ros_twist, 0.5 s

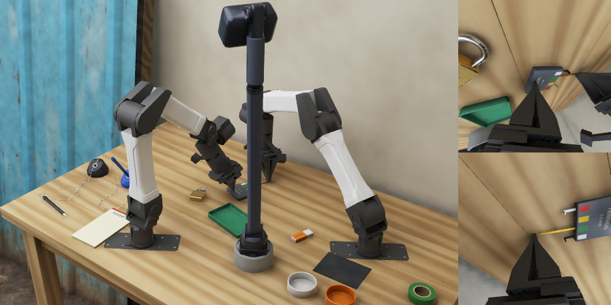R 382 -34 15, -4 2 -100, -55 83 4, 0. L 307 77 24, 1 -51 -86, 59 -69 42, 0. Camera -1199 -27 984, 87 6 -49, 7 -100 0

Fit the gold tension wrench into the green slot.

right_twist: {linear: {x: -0.019, y: 0.030, z: 0.005}, angular: {x: -0.04, y: -0.05, z: 0.02}}
right_gripper: {position: 0.000}
left_twist: {linear: {x: 0.000, y: 0.000, z: 0.000}, angular: {x: 0.00, y: 0.00, z: 0.00}}
left_gripper: {position: 0.000}
